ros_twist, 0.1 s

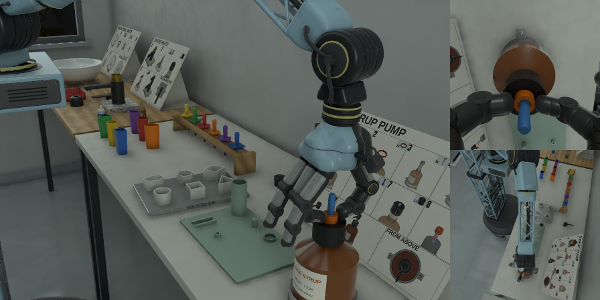R 516 -682 180, 0 2 -100, -99 10 0, 23, tips 0 -25 158, 30 95 176, 0 22 160, -30 98 175. Camera 40 -1246 576, 41 84 -36, 90 -44 0

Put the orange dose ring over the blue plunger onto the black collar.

twist: {linear: {x: 0.000, y: 0.000, z: 0.000}, angular: {x: 0.00, y: 0.00, z: 0.00}}
gripper: {position: 0.036}
thumb: {thumb_x: 0.000, thumb_y: -0.043, thumb_z: 0.010}
index: {index_x: 0.000, index_y: 0.092, index_z: -0.049}
middle: {middle_x: 0.000, middle_y: 0.052, middle_z: 0.000}
ring: {ring_x: 0.000, ring_y: 0.088, ring_z: -0.049}
